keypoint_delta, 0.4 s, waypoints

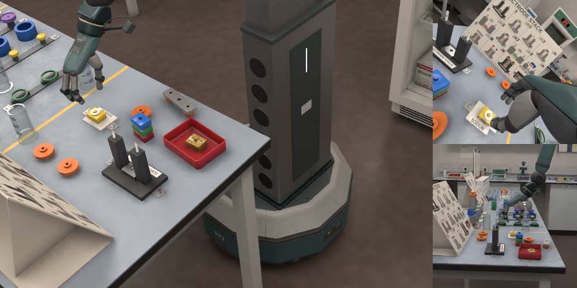R -387 877 1123, 0 100 0, -67 0 -74, 44, tips 15 17 125, 21 76 126, 4 76 125. Base. Camera 1826, -7 69 72, 99 10 0

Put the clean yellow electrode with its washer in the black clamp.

R500566501502501503496501497t500500500m500500500 B500500500
